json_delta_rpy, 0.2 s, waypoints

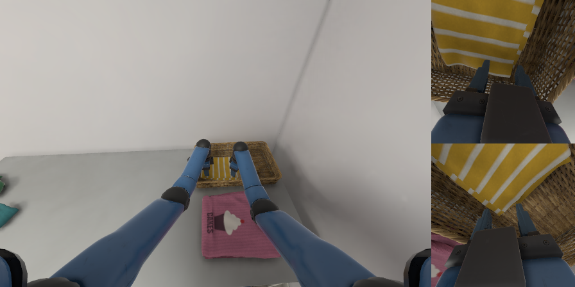R 669 -126 863, 10 1 -99, 81 -58 8, 52. L 679 55 861, 6 -4 -100, -100 -3 -6, 54. Base. Head 0 42. Camera 114 0 1600, 74 0 -67, 0 -100 0

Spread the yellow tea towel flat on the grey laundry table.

{"right": {"position": {"x": 0.2, "y": 0.0, "z": 0.6}, "rotation": {"roll": 1.0, "pitch": -0.4, "yaw": -8.0}}, "left": {"position": {"x": 2.4, "y": 4.1, "z": 0.6}, "rotation": {"roll": -0.7, "pitch": 0.5, "yaw": 0.0}}, "base": {"forward": 0.0, "left": -0.1, "turn_left": 0.0}, "head": {"pan": 0.0, "tilt": 0.1}}
